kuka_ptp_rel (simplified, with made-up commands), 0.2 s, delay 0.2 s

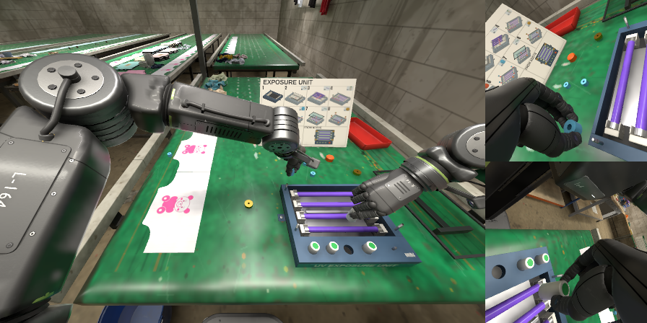R joints 101 91 -88 128 134 -78 -88, 328 -256 149, 27 18 -95, -50 87 2, 8, tips 12 25 104, 13 53 105, 6 38 52, -9 36 47, -18 35 43. L joints 116 4 -108 97 82 -50 61, 474 -146 131, 0 0 -100, -77 64 0, 10, tips 13 -27 104, 20 -49 105, 6 -50 105, -9 -36 47, -18 -35 42. Torso joints 594. Base. Head 0 42. Camera 136 -2 471, 74 0 -67, 0 -100 0

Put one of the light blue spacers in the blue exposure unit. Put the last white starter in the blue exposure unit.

R: PTP_REL {A1 -0.67, A2 0.85, A3 -0.41, A4 0.53, A5 0.44, A6 -0.77, A7 -3.27}
R: GRIP(0.0)
L: PTP_REL {A1 -0.09, A2 -0.02, A3 -0.10, A4 0.04, A5 -0.17, A6 0.08, A7 0.13}
L: GRIP(0.0)
SET_torso({t1 1.1})
